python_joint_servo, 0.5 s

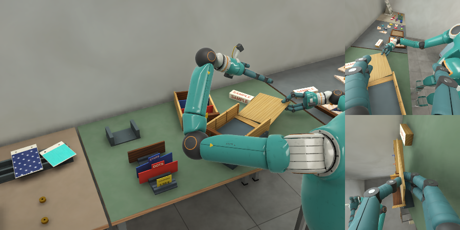R joints 31 32 0 80 -76 59 -74, 581 -195 69, 50 85 -17, -9 -15 -99, 0, tips 0 -8 144, 12 6 146, -12 7 146. L joints 66 52 -10 99 -61 85 -117, 450 100 361, -7 -89 -45, -99 2 13, 126, tips 0 75 145, 12 -74 147, -12 -74 147. Torso joints 465. Base. Camera -450 825 970, 75 -32 -57, -41 -91 -3
right.servo_j([0.546, 0.563, 0.005, 1.392, -1.321, 1.028, -1.284])
right.gripper.move(0.000)
right.move_thumb(0.000, -0.008, 0.144)
right.move_index(0.012, 0.006, 0.146)
right.move_middle(-0.012, 0.007, 0.146)
left.servo_j([1.150, 0.910, -0.172, 1.732, -1.068, 1.488, -2.041])
left.gripper.move(0.126)
left.move_thumb(0.000, 0.075, 0.145)
left.move_index(0.012, -0.074, 0.147)
left.move_middle(-0.012, -0.074, 0.147)
torso.move(0.465)
base.move(0.000, 0.000, 0.000)

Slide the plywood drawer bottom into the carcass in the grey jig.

right.servo_j([0.519, 0.554, 0.002, 1.421, -1.334, 0.997, -1.268])
right.gripper.move(0.001)
right.move_thumb(0.000, 0.021, 0.122)
right.move_index(0.012, -0.009, 0.139)
right.move_middle(-0.012, -0.011, 0.138)
